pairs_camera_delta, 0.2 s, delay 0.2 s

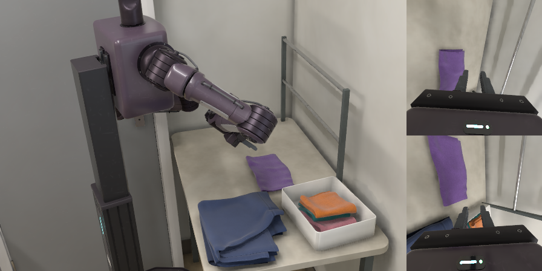R 202 30 1765, 75 49 45, 63 -73 -25, 28. L 170 -65 1940, 76 46 46, 60 -77 -22, 28. Base. Camera 1081, -7 -88 -47

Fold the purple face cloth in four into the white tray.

R: position x=+6 y=+1 z=+11 rotation rx=+3.5 ry=+5.1 rz=+6.9 grip=+38 | L: position x=+9 y=-18 z=+10 rotation rx=+0.0 ry=+0.2 rz=-0.5 grip=+48 | base forward=+0 left=+0 turn_left=+0.0
